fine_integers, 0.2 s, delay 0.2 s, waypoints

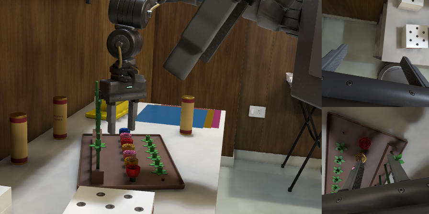R 505 -302 150, 0 0 -100, 87 50 0, 50. L 509 312 409, 45 -22 -87, -45 -89 0, 110. Base. Camera 617 683 451, -20 -95 -24, -98 19 6
50503,-30195,15037,15750,27141,53,4984,50889,31172,40864,28476,-6719,7590,11000,0,0,0

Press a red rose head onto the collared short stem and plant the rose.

47164,-30103,8271,16468,26754,12,4984,50912,31191,40855,28537,-6704,7484,11000,-4,0,-4
